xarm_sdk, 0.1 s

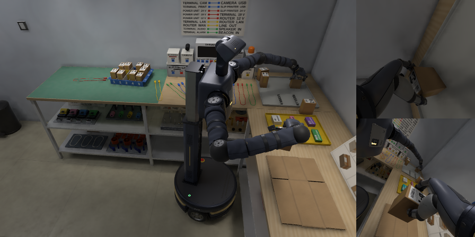R 428 -272 317, 0 34 -94, 0 94 34, 51, tips 15 13 124, 24 79 125, 7 79 125, -10 43 56, -22 41 51. L 576 775 84, -9 49 -87, -99 -17 0, 89, tips 15 5 124, 24 -99 125, 6 -99 125, -10 -40 66, -21 -40 59. Base. Camera 243 -1225 1091, -28 73 -62, 94 34 -3
right.set_servo_cartesian([428.4, -271.8, 316.7, 160.0, 0.0, -179.7])
right.set_gripper_position(449)
right.move_thumb(15.3, 13.5, 124.3)
right.move_index(23.8, 79.1, 125.2)
right.move_middle(6.6, 79.1, 125.3)
right.move_ring(-9.9, 43.0, 56.1)
right.move_little(-21.7, 41.4, 50.7)
left.set_servo_cartesian([575.5, 774.8, 84.0, 179.8, 29.9, -80.5])
left.set_gripper_position(786)
left.move_thumb(14.7, 4.9, 124.2)
left.move_index(23.8, -98.8, 125.3)
left.move_middle(6.2, -98.9, 125.1)
left.move_ring(-9.9, -40.3, 65.8)
left.move_little(-21.1, -39.5, 59.4)
base.move(0.0, 0.0, 0.0)

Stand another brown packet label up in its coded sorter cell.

right.set_servo_cartesian([428.3, -271.7, 317.0, 160.0, 0.0, -179.7])
right.set_gripper_position(317)
right.move_thumb(16.6, 39.5, 119.3)
right.move_index(22.6, 66.6, 123.4)
right.move_middle(6.4, 67.6, 122.2)
right.move_ring(-10.0, 43.2, 56.0)
right.move_little(-21.3, 41.4, 50.7)
left.set_servo_cartesian([575.7, 774.9, 84.4, 179.9, 29.9, -80.5])
left.set_gripper_position(724)
left.move_thumb(14.7, -1.0, 124.2)
left.move_index(23.8, -93.8, 125.3)
left.move_middle(6.2, -93.9, 125.1)
left.move_ring(-10.0, -40.3, 65.4)
left.move_little(-20.9, -39.6, 59.5)
